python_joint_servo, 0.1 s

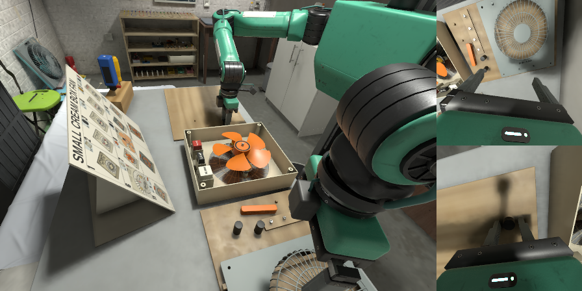R joints 82 47 -100 116 -102 78 -97, 496 -194 822, 0 0 -100, 21 98 0, 40. L joints 94 46 -85 78 90 -99 -3, 687 350 1017, 0 1 -100, 57 82 1, 110. Torso joints 593. Base. Camera 874 393 1302, -39 -64 -66, -89 45 8
right.servo_j([1.437, 0.820, -1.747, 2.024, -1.778, 1.367, -1.696])
right.gripper.move(0.040)
left.servo_j([1.636, 0.804, -1.476, 1.358, 1.575, -1.722, -0.050])
left.gripper.move(0.110)
torso.move(0.593)
base.move(0.000, 0.000, 0.000)

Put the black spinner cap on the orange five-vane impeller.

right.servo_j([1.436, 0.823, -1.745, 2.025, -1.782, 1.361, -1.697])
right.gripper.move(0.000)
